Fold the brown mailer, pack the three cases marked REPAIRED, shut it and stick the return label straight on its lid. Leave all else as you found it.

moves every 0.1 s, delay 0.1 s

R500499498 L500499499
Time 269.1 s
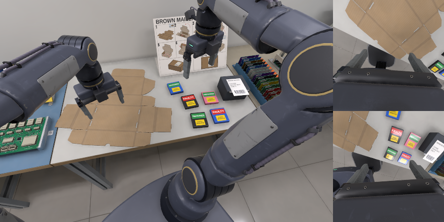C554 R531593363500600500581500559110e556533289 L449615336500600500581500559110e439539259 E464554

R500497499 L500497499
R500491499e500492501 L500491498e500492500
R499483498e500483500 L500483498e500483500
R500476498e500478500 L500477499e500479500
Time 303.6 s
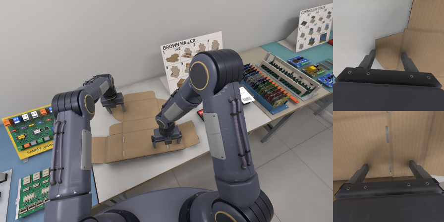C552 R502685340500600500598500519110e529555320 L430685392502600500598497520069e435590323 E490552

hold
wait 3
L500510499499499502500
hold
hold
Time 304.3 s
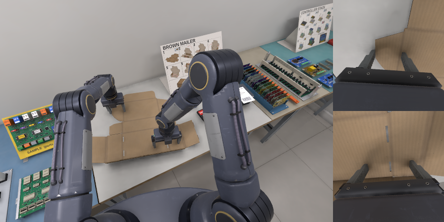C552 R502685340500600500598500520110e529556320 L430685393502600501598498519069e435590324 E490552

L501510500499500502500
L501509500499500505500
L501507500498500508500
L501506500497499511500
L501505500497500514500
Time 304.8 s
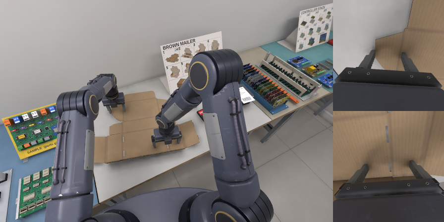C552 R502685341500600500598500520110e529556320 L430684393496600499598504519069e438590324 E490552

L502504500498500517500
L502503500499500520497
L503502500499501522500
L504502500499501522500
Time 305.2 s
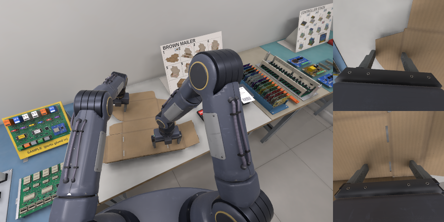C552 R502685341500600500598500520110e529556320 L431682393472596497594528519068e449591325 E490552

L504503501499502522497
L505503501499502522500
L504503500499502522497
L504503500499502520519
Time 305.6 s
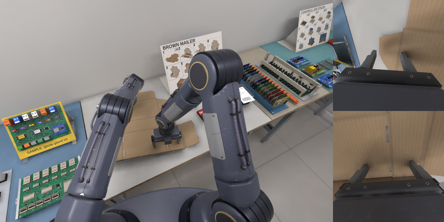C552 R502685340500600500598500520110e528556320 L433680393443582497581556517058e463596325 E490552

L501503500499502512500
L499503500499501505500
L497500499
L497498499500500499500
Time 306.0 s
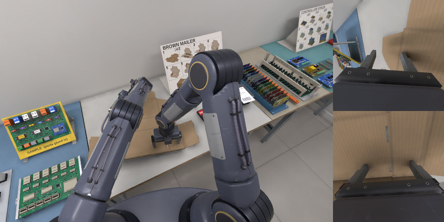C552 R502685340500600500598500519110e528556320 L433677393431572497571569515071e470602325 E490552

L498498499500500494500
L496495499501499490500
L497495499501499492500
L498497499
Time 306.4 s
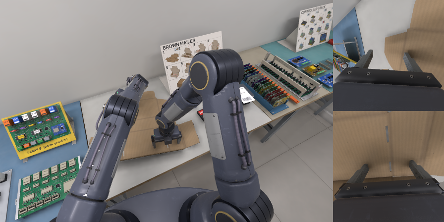C552 R502685340500600500598500520110e529555320 L431675392438578497577562516082e468596324 E490552

hold
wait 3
L499501499
hold
hold
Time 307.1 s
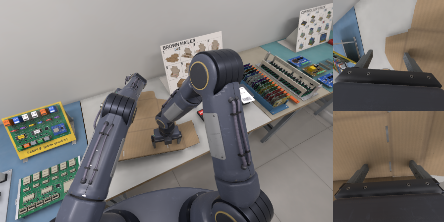C552 R502685340500600500598500520110e529555320 L431675392439579497578561516082e467595324 E490552

hold
L495495499500499487500
L492492498501498473488
L492494498502498467500
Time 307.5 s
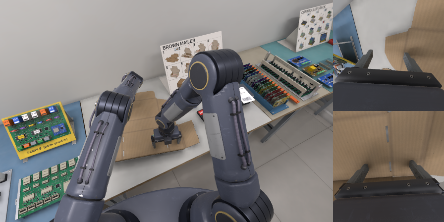C552 R502685340500600500598500519110e528555319 L430674392449586496585551516082e463592323 E490552

L497502499503498467500
L500507500503499468500
L501508500503499471500
L500504500502500482500
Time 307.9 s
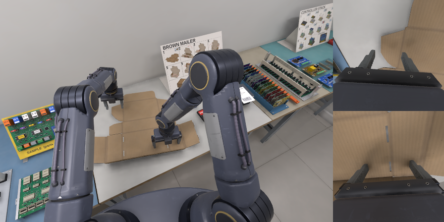C552 R502685340500600500598500520110e529555320 L429675391495600500598505520070e441583321 E490552

hold
L501499500500500499500
hold
L500502499
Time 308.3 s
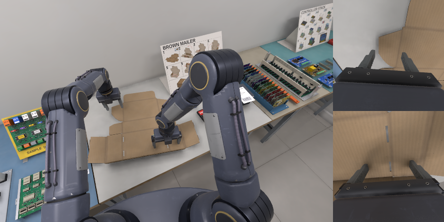C552 R502685340500600500598500520110e529555320 L429676392506600501598494520070e433584321 E490552

L501512499
L501521500
L501519500
L501512500
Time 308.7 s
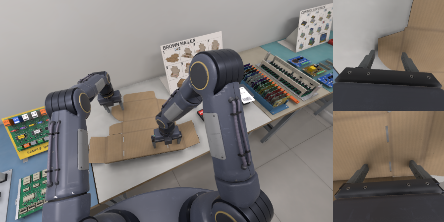C552 R502685340500600500598500519110e529555320 L429682391506600501598494520070e433587322 E490552

L501509500
L501507500
L502503501
L504503501
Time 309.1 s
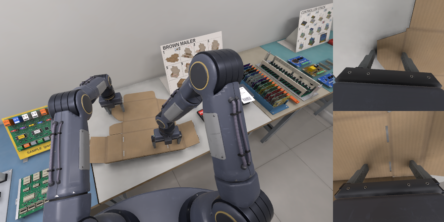C552 R502685340500600500598500519110e529555320 L429685392506600501598494520070e433590323 E490552

L505503501
L506503501
L506504501500501501500
L504506500500501503497
